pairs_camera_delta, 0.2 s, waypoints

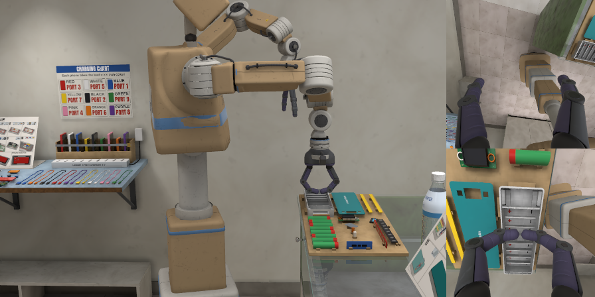R 299 144 1725, 2 99 17, -100 0 8, 3, tips 0 -11 129, 0 9 130. L 247 -143 2066, 3 98 21, 16 21 -97, 126, tips 0 75 146, 0 -74 147. Base. Camera 580, -3 -98 -22

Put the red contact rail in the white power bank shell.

R: position x=+26 y=+9 z=-48 rotation rx=+0.7 ry=+0.0 rz=-0.2 grip=+7 thumb thumb_x=+0 thumb_y=-3 thumb_z=+1 index index_x=+0 index_y=+4 index_z=+1 | L: position x=+0 y=+0 z=-1 | base forward=+0 left=+0 turn_left=+0.0
